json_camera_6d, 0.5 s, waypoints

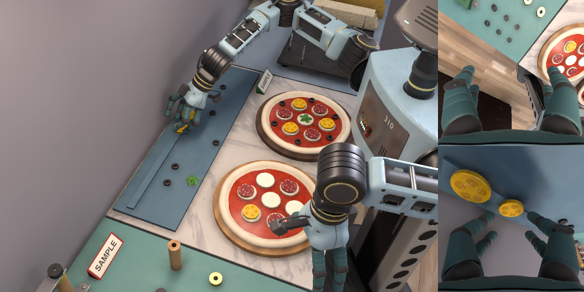R -124 -72 1307, -54 72 44, 40 68 -62, 51, tips 19 -34 131, 19 34 131, -19 33 131, -19 -33 131. L 166 189 779, -2 68 73, -22 -72 66, 112, tips 19 66 131, 19 -66 131, -19 -66 131, -19 66 131. Base. Camera 964, 2 -68 -73
{"right": {"position": [-0.124, -0.072, 1.307], "rotation": [0.743, 0.159, 0.651, 0.399, 0.675, -0.620], "gripper": 0.051, "thumb": [0.019, -0.034, 0.131], "index": [0.019, 0.034, 0.131], "middle": [-0.019, 0.033, 0.131], "ring": [-0.019, -0.033, 0.131]}, "left": {"position": [0.166, 0.189, 0.779], "rotation": [-0.976, 0.151, -0.159, -0.219, -0.719, 0.659], "gripper": 0.112, "thumb": [0.019, 0.066, 0.131], "index": [0.019, -0.066, 0.131], "middle": [-0.019, -0.066, 0.131], "ring": [-0.019, 0.066, 0.131]}, "base": [0.000, 0.000, 0.000]}

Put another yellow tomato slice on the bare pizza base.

{"right": {"position": [-0.124, -0.063, 1.316], "rotation": [0.743, 0.159, 0.650, 0.399, 0.675, -0.621], "gripper": 0.049, "thumb": [0.019, -0.033, 0.131], "index": [0.019, 0.033, 0.131], "middle": [-0.019, 0.032, 0.131], "ring": [-0.019, -0.032, 0.131]}, "left": {"position": [0.166, 0.189, 0.779], "rotation": [-0.976, 0.150, -0.160, -0.219, -0.719, 0.659], "gripper": 0.112, "thumb": [0.019, 0.066, 0.131], "index": [0.019, -0.066, 0.131], "middle": [-0.019, -0.066, 0.131], "ring": [-0.019, 0.066, 0.131]}, "base": [0.000, 0.000, 0.000]}
